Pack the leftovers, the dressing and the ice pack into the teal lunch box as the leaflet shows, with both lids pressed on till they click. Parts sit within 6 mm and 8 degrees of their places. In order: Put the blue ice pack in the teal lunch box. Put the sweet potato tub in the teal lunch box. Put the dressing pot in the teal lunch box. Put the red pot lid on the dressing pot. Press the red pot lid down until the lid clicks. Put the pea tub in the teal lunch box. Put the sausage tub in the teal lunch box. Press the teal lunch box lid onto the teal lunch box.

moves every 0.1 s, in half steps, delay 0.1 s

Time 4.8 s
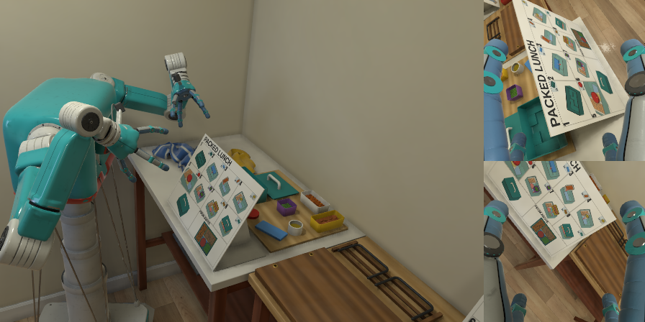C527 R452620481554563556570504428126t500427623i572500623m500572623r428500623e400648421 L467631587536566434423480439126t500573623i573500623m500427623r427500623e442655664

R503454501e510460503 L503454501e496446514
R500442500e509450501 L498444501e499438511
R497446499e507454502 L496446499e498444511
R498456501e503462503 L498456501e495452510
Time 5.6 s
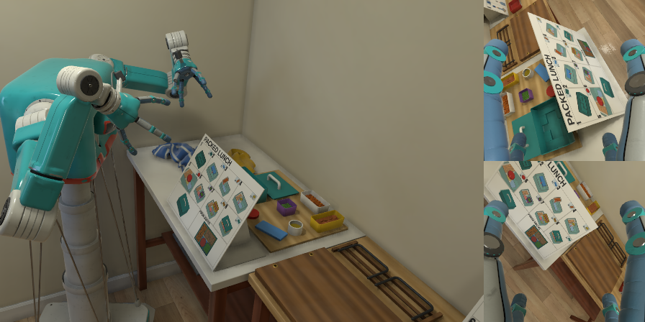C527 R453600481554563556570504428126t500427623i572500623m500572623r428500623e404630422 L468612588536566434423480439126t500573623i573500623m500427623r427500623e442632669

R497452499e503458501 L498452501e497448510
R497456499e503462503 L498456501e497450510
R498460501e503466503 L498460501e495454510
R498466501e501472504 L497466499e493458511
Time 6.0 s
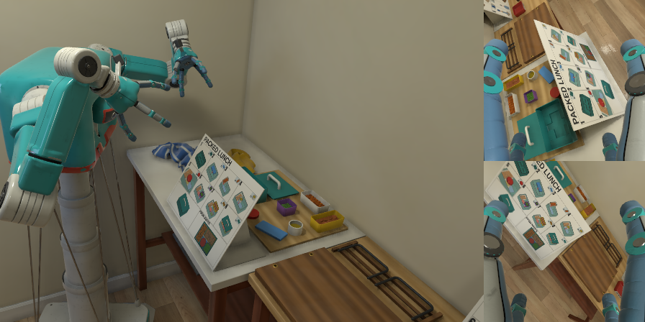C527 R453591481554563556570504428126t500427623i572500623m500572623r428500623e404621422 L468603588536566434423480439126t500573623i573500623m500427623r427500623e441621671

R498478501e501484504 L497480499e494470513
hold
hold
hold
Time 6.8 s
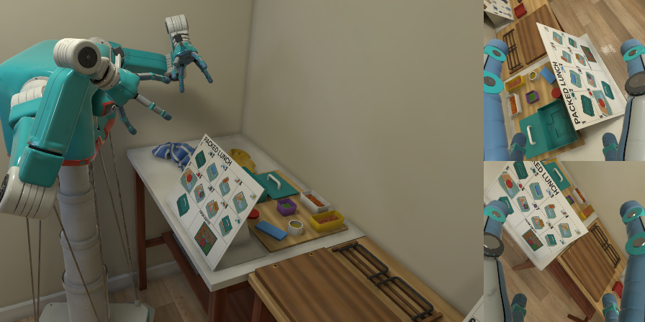C527 R453588481554563556570504429126t500427623i572500623m500572623r428500623e405617423 L468599588536566434423480439126t500573623i573500623m500427623r427500623e440615673

E551507
E583511
E613515
E636517
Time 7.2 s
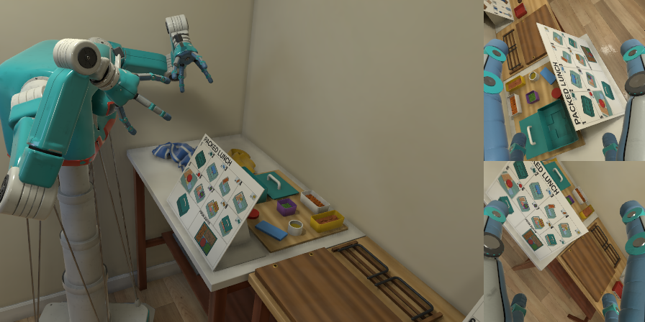C527 R453588481554563556570504429126t500427623i572500623m500572623r428500623e405617423 L468599587536566434423480439126t500573623i573500623m500427623r427500623e440615673

E650519
E655520
E650520
E635518
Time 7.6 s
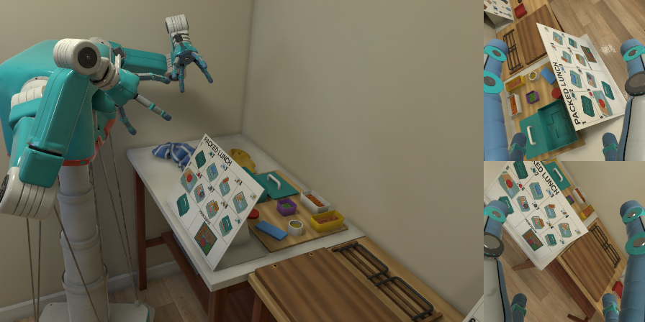C527 R453588481554563556570504429126t500427623i572500623m500572623r428500623e405617423 L468599588536566434423480439126t500573623i573500623m500427623r427500623e440615673

E612515
E581511
E547506
hold
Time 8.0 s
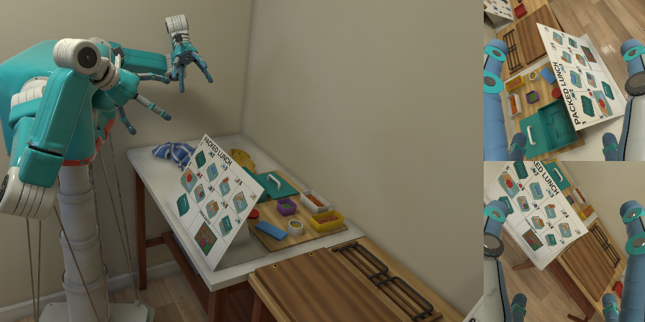C527 R453588481554563556570504429126t500427623i572500623m500572623r428500623e405617423 L468599588536566434423480439126t500573623i573500623m500427623r427500623e440615673

hold
hold
hold
hold
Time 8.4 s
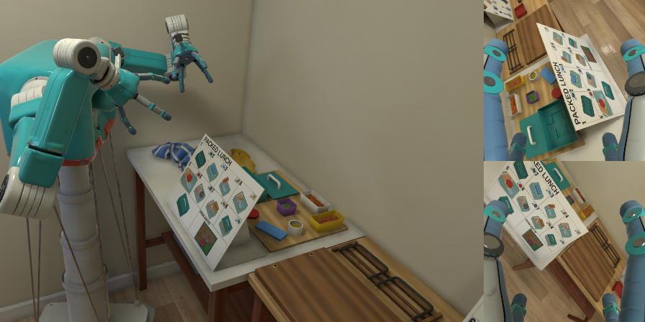C527 R453588481554563556570504429126t500427623i572500623m500572623r428500623e405617423 L468599588536566434423480439126t500573623i573500623m500427623r427500623e440615673

hold
hold
B500500496
B501500488
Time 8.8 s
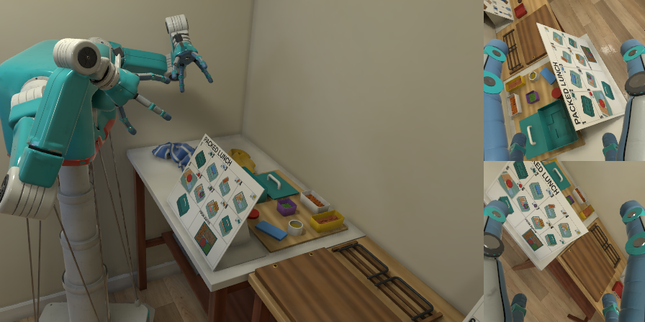C527 R453588481554563556570504429126t500427623i572500623m500572623r428500623e405617423 L468599588536566434423480439126t500573623i573500623m500427623r427500623e440615673

B502500477
B503499468
R496498498 B503499461
B503497456
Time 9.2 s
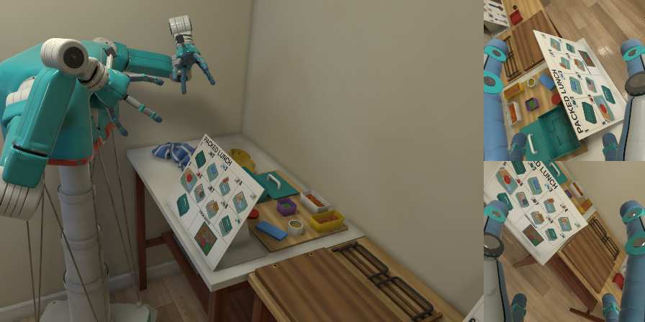C527 R448588477557563552565504424126t500427623i572500623m500572623r428500623e398617422 L470599582531566432419480444126t500573623i573500623m500427623r427500623e446615670

R499498498 B504496450
L499498498 B505495444
B506493441
B506491437
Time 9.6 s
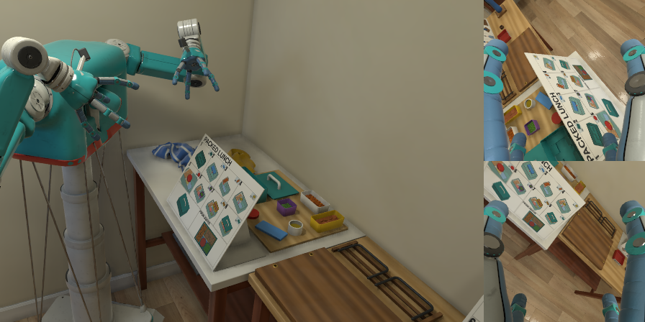C527 R434588466565563542552504415126t500427623i572500623m500572623r428500623e377617420 L474599566520566428411480458126t500573623i573500623m500427623r427500623e463615658

R497496500 B507489434
B508487433
B508485430
L501498498 B508483428
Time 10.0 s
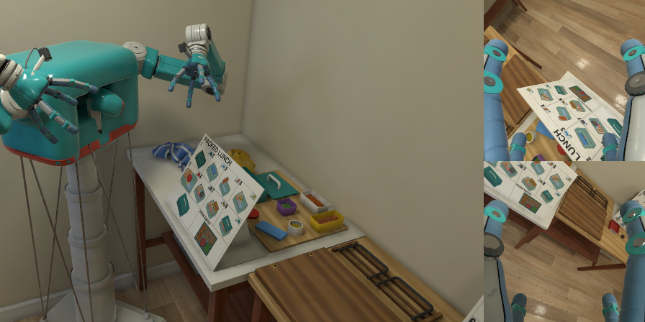C527 R413588456573563527531504405126t500427623i572500623m500572623r428500623e349617424 L475599544503566425404480479126t500573623i573500623m500427623r427500623e484615637

B509481430
B509478434
B508476437
B507474438
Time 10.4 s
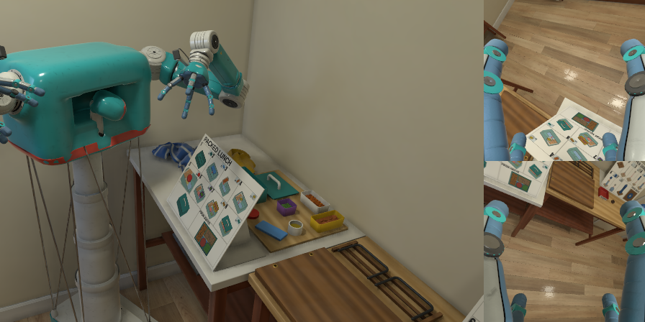C527 R389588449577563507506504400126t500427623i572500623m500572623r428500623e318617435 L471599519484566427402480504126t500573623i573500623m500427623r427500623e504615606

R497498501 L497496501 B506472441
B506469444
B506467447
B505465451
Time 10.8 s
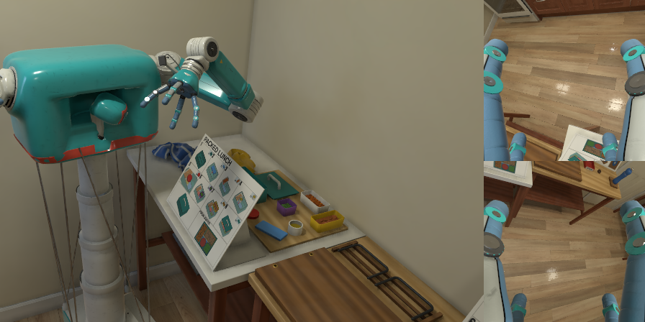C527 R366588449577563489483504402126t500427623i572500623m500572623r428500623e293617452 L462599498467566432406480527126t500573623i573500623m500427623r427500623e514615574

B504463455
B503461462
R500498500 B502459469
B501457475
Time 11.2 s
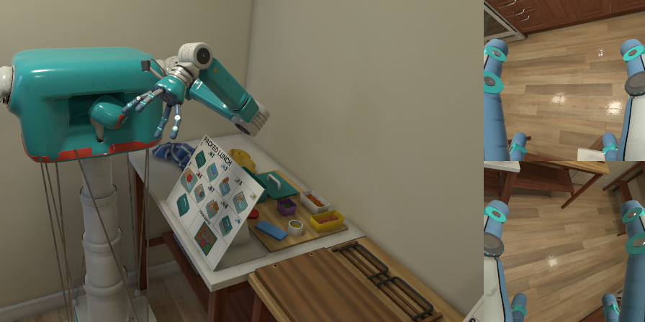C527 R349588452574563475465504406126t500427623i572500623m500572623r428500623e278617468 L452599482455566440412480544126t500573623i573500623m500427623r427500623e518615547

B500456482
R500496502 B499454490
B499454487
B500454483
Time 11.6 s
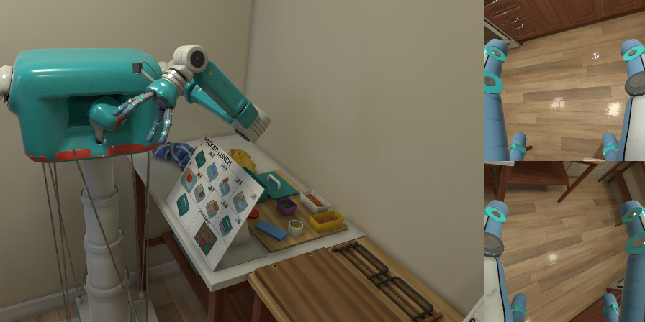C527 R344588453572563471459504409126t500427623i572500623m500572623r428500623e272617476 L449599477452566442415480549126t500573623i573500623m500427623r427500623e518615536

hold
L498498502 B505453499
B514453512
R502500498 B524453543
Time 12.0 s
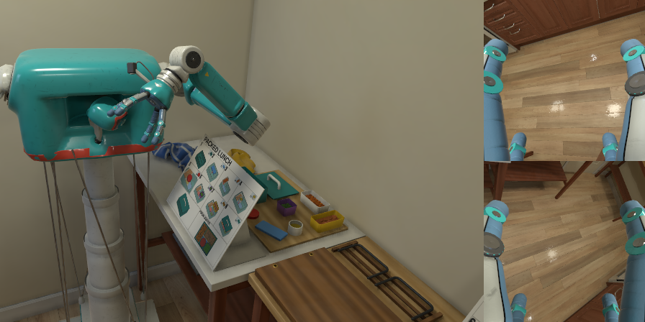C527 R339587456570563467455504411126t500427623i572500623m500572623r428500623e269617481 L445599475449566444417481553126t500573623i573500623m500427623r427500623e517615530

L506502491 B532455567
R511500492 L510502496 B539456583
L502496504 B545458595
L500496502 B548461600
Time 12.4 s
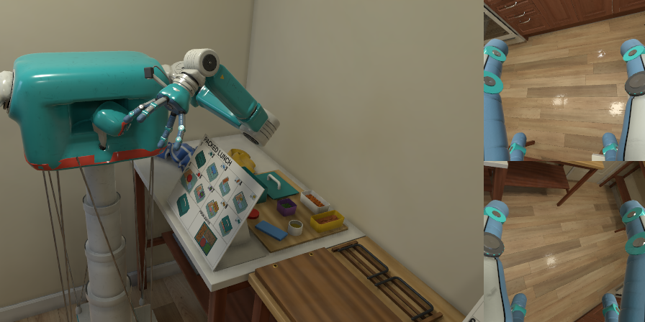C527 R358588437574563476466504406126t500427623i572500623m500572623r428500623e281617460 L460599470456566439412481542126t500573623i573500623m500427623r427500623e524615531

R502498498 B551465604
B551467607
B548469606
R498496504 L496496503500498500500 B544472597
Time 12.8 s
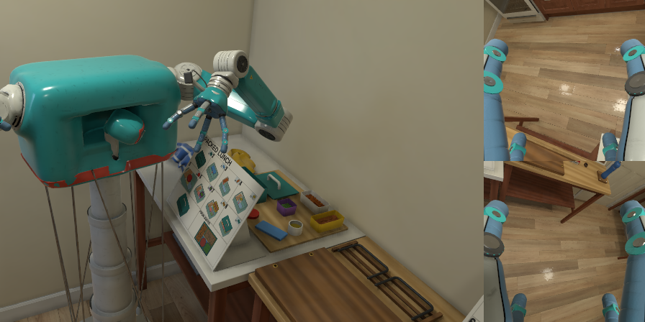C527 R394588414577563492487504401126t500427623i572500623m500572623r428500623e312617421 L487599468470566431405480522126t500573623i573500623m500427623r427500623e535615542

L495496503 B538475585
L500498502500500500500 B530478575
B521479565
B512481551
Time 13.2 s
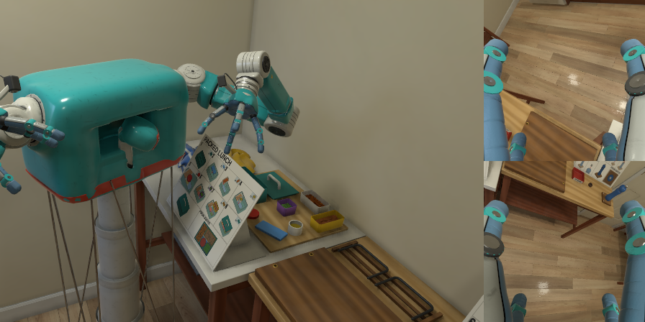C527 R423588401577563505503504400126t500427623i572500623m500572623r428500623e344617393 L506600470482566427402480506126t500573623i573500623m500427623r427500623e542615551

R489496507 L490494505
R489496507
hold
hold
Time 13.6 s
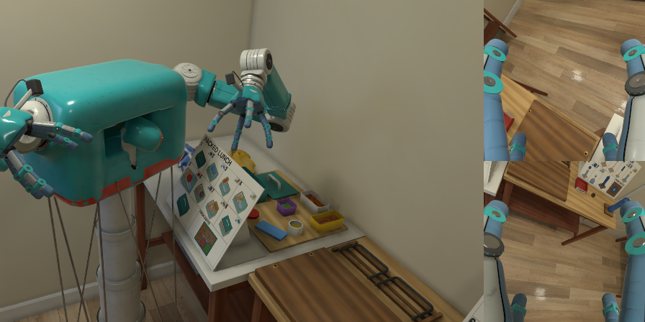C527 R431588401577563511511504401126t500427623i572500623m500572623r428500623e358617384 L510599475488566426402480499126t500573623i573500623m500427623r427500623e540615559

hold
R499498502 L500498500
hold
hold
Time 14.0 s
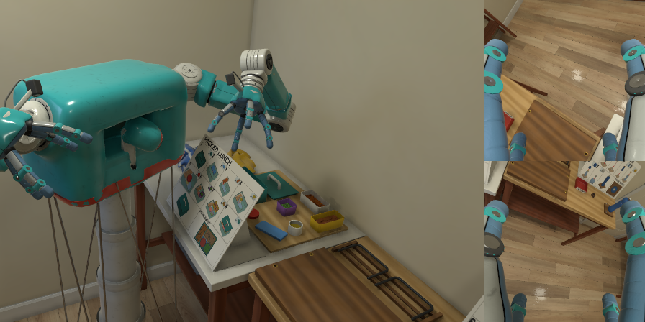C527 R432588401577563511511504401126t500427623i572500623m500572623r428500623e358617384 L510599474488566426402480499126t500573623i573500623m500427623r427500623e540615559

hold
hold
B500500500
L500496500498500499500
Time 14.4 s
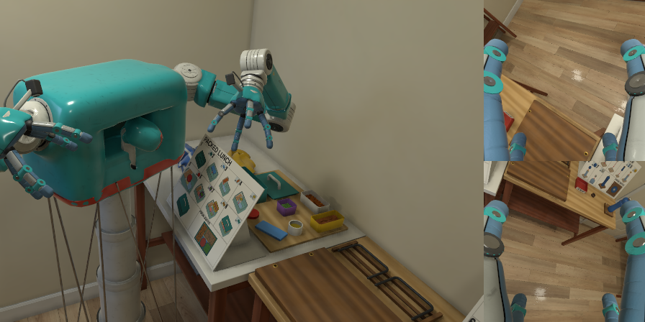C527 R431588401577563511511504401126t500427623i572500623m500572623r428500623e358617384 L510599474488566426402480499126t500573623i573500623m500427623r427500623e540615559

L507494494497498497500
L511490494492496494500
L515484489487494490500e504494512
L526480485484492487500e504490517
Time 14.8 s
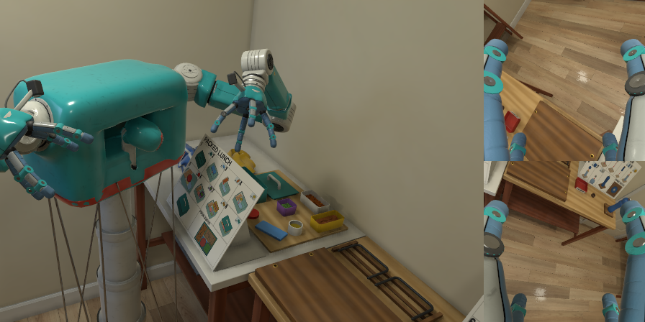C527 R432588400577563511511504401126t500427623i572500623m500572623r428500623e358617384 L512598473491563423401483498126t500573623i573500623m500427623r427500623e541615559

R500498500 L534474482479492483500e504490521
L539470479475490477500e504490521
L542462483472490473500e504490526
L546452484470490468500e504488526
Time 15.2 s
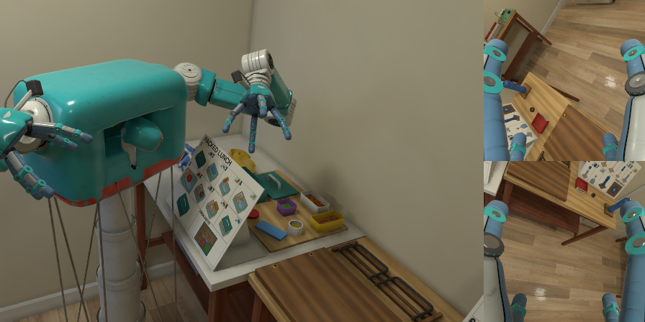C527 R432588401577563511511504401126t500427623i572500623m500572623r428500623e358617384 L520592468505550414400497492126t500573623i573500623m500427623r427500623e541612564

L548446488467490460500e504484532
L547442491465492453500e503484534
L542434498465494449500e503482540
L533430505466496442500e501480539
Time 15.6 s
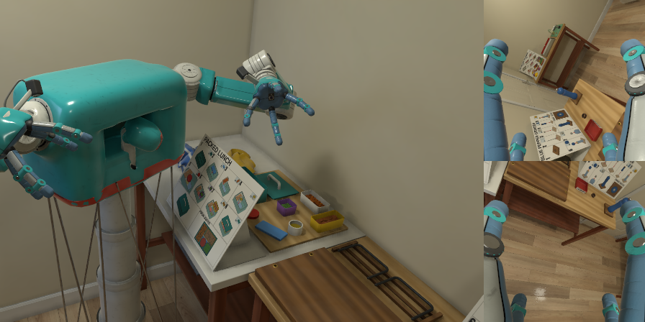C527 R432588401577563511511504401126t500427623i572500623m500572623r428500623e358617384 L531580466523523405405525483126t500573623i573500623m500427623r427500623e542609570

L524426510467498434500e500480541
L511430515470500427500e497480538
L496434520474502422500e497476544
L479446524479504415500e495476548
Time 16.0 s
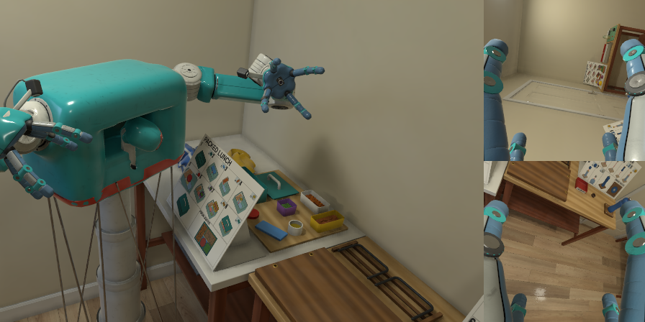C527 R432588401577563511511504401126t500427623i572500623m500572623r428500623e358617384 L535564468526487404428564472126t500573623i573500623m500427623r427500623e542604579

L465460527483508411500e491476546
L452478527489512407500e491472548
L444502526497512403500e488472549
L441530527505514400500e485476550
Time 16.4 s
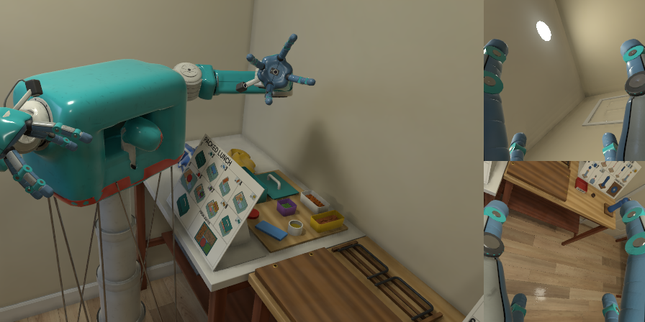C527 R431588401577563511511504401126t500427623i572500623m500572623r428500623e358617384 L527557473503467406482593467126t500573623i573500623m500427623r427500623e541598589

L445554529512516399500
R499498502 L454582533522516401500
L467604538528516401500e477470551
L483622545536518404500e476474548
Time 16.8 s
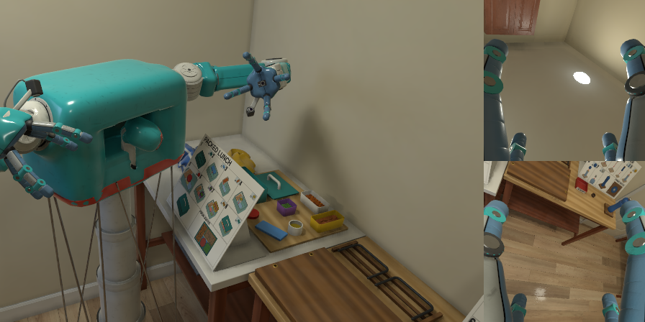C527 R431588401577563511511504401126t500427623i572500623m500572623r428500623e358617384 L515571479474488404549584476126t500573623i573500623m500427623r427500623e537591600

L508636553543516407500e474476546
L528638568550516412500e472472540
L548636583554514416500e470472540
L565626599559512421500e469472539
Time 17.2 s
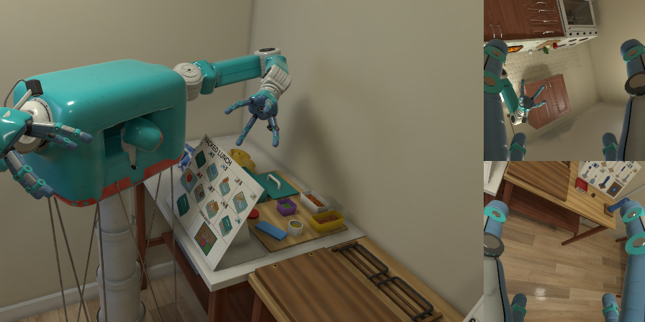C527 R431588401577563511511504401126t500427623i572500623m500572623r428500623e358617384 L518602492471539412591540488126t500573623i573500623m500427623r427500623e531586610

L579612613562508428500
L586594622564506436500
L589576630564504440500
L588556636564500446500
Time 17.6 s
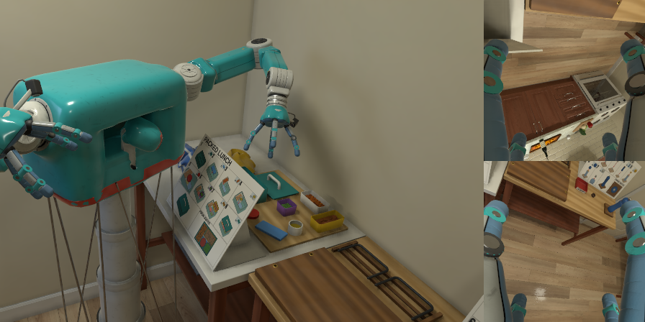C527 R431588401577563511511504401126t500427623i572500623m500572623r428500623e358617384 L536627517500582442599493490126t500573623i573500623m500427623r427500623e524581619

L583534639563496453500
L576516636561494458500
L565502629557492461500
L554490620552490468500
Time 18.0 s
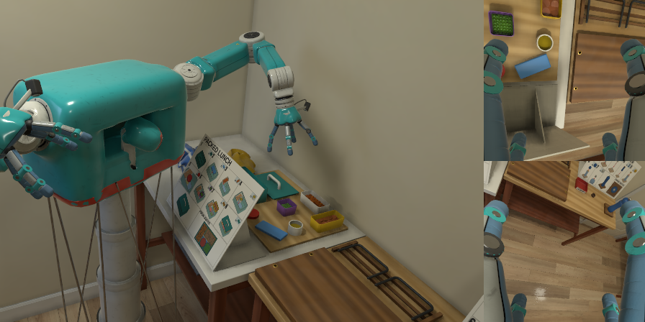C527 R431588401577563511511504401126t500427623i572500623m500572623r428500623e358617384 L555634548532593484592465483126t500573623i573500623m500427623r427500623e517577625

L545480610546490472500
L536476600542490476500
L527474587537490479500
L518474572531490483500
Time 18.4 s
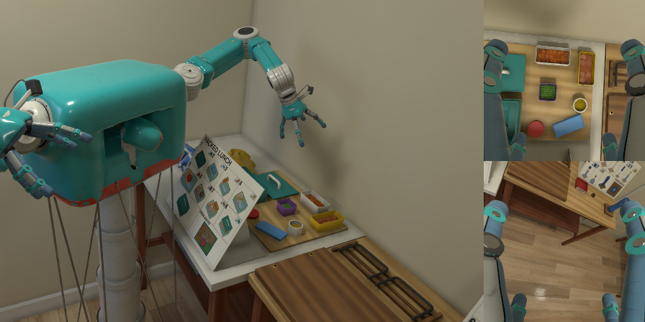C527 R431588401577563511511504401126t500427623i572500623m500572623r428500623e358617384 L565631572550585518586454476126t500573623i573500623m500427623r427500623e512574629

L512476559525492487500
L508480544519494491500
L505484530514494493500
L502490516508496497500
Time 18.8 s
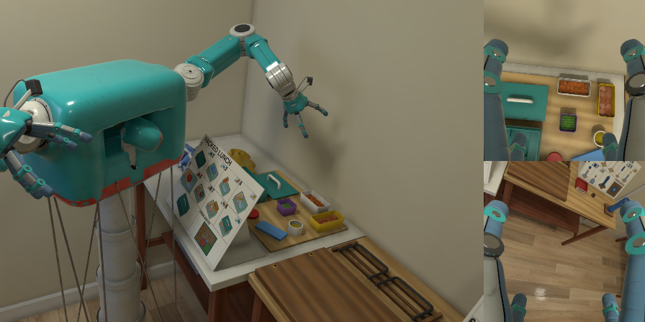C527 R431588401577563511511504401126t500427623i572500623m500572623r428500623e358617384 L568626584556575534583451472126t500573623i573500623m500427623r427500623e508573631

hold
hold
L500498500
hold
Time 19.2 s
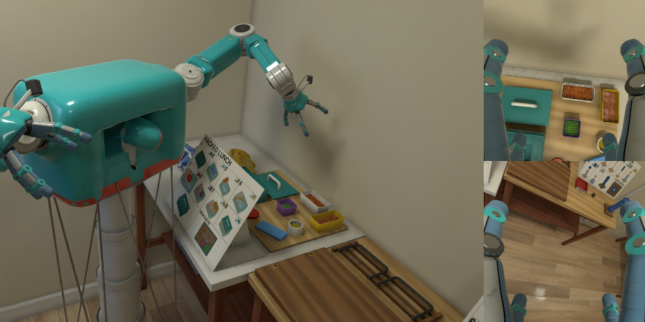C527 R431588401577563511511504401126t500427623i572500623m500572623r428500623e358617384 L568625585556574537582451472126t500573623i573500623m500427623r427500623e508572631

hold
hold
L497496501
hold
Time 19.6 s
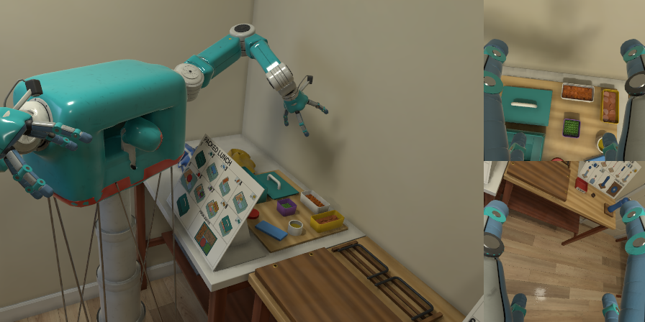C527 R431588401577563511511504401126t500427623i572500623m500572623r428500623e358617384 L568625585556574537583451472126t500573623i573500623m500427623r427500623e508572631

hold
L500496500
hold
hold
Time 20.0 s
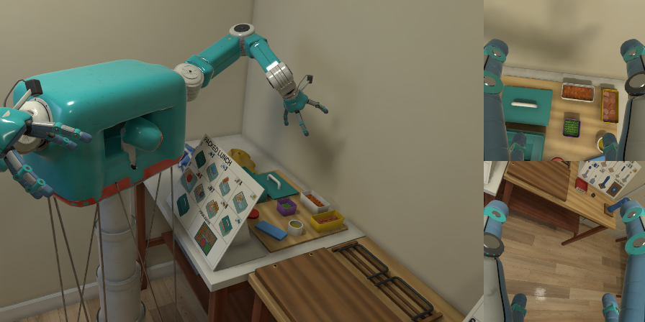C527 R431588401577563511511504401126t500427623i572500623m500572623r428500623e358617384 L568625585557574537582451472126t500573623i573500623m500427623r427500623e508572631

Lt500495502i497500501m500503501r503500501
Lt500471508i487500505m500513505r513500505
Lt500444507i468500509m500532509r532500509
Lt500424493i456500507m500544507r544500507
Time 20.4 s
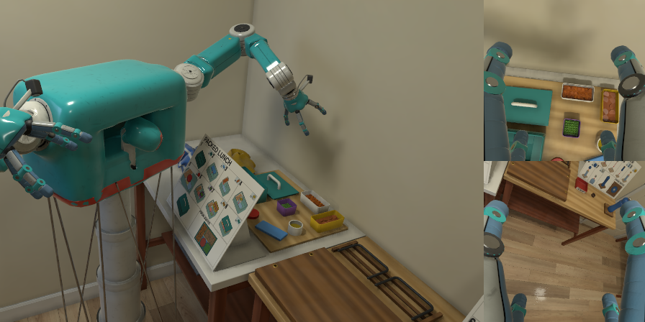C527 R431588401577563511511504401126t500427623i572500623m500572623r428500623e358617384 L568625585556574537582451472110t500557629i566500626m500434626r434500626e508572631

Lt500429478i459500503m500541503r541500503
Lt500456479i474500500m500526500r526500500
Li487500499m500513499r513500499
Lt500498498i494500499m500504499r506500499
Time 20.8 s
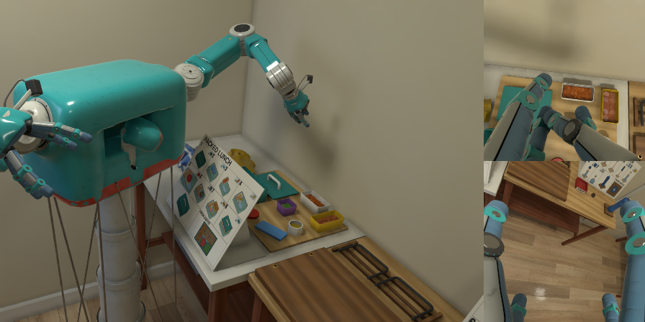C527 R431588401577563511511504401126t500427623i572500623m500572623r428500623e358617384 L568625585556574537582451472000t500480613i525500631m500474632r475500631e508572631

Lt500503502i493500493m500509493r507500493
Lt500511507i493500480m500510480r507500480
Lt500518510i499500466m500506466r501500466
Lt500517509i504500470m500503467r496500470
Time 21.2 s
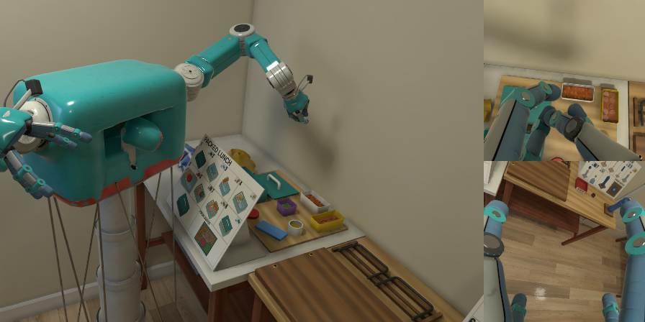C527 R431588401577563511511504401126t500427623i572500623m500572623r428500623e358617384 L568625585556574537582451472000t500483615i513500619m500478623r487500619e508572631

Lm500505472
Lt500505502i505500491m500499488r495500491
Lt500502500m500497496
Li502500497m500498498r498500497
